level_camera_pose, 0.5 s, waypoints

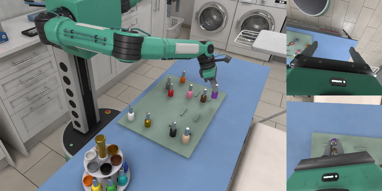R 348 611 849, 41 90 -14, -32 0 -95, 15. L 182 411 1347, 1 100 0, 52 0 85, 110. Base. Camera 721, 0 61 79, 100 -1 0
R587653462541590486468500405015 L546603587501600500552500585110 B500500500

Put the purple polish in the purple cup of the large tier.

R546650435527589464420500440000
